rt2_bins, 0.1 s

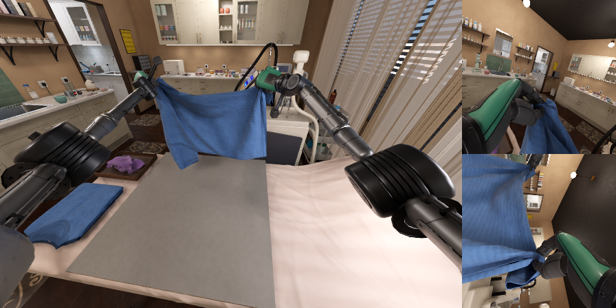R 802 -27 1347, 91 -2 -42, 21 89 41, 2, tips 17 43 122, 21 59 126, 4 59 125, -12 55 122, -28 56 109. L 806 465 1353, 91 -1 -41, -20 -88 -43, 2, tips 14 -41 123, 21 -57 125, 4 -59 125, -12 -55 122, -28 -55 109. Base. Head 8 35. Camera 90 12 1499, 81 11 -58, 14 -99 0

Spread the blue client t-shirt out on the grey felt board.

0 127 127 121 127 131 129 255 128 128 128 128 128 128 128 128 128 128 128 128 128 128 128 127 129 121 127 131 129 255 128 128 128 128 128 128 128 128 128 128 128 128 128 128 128 128 128 128 128 128
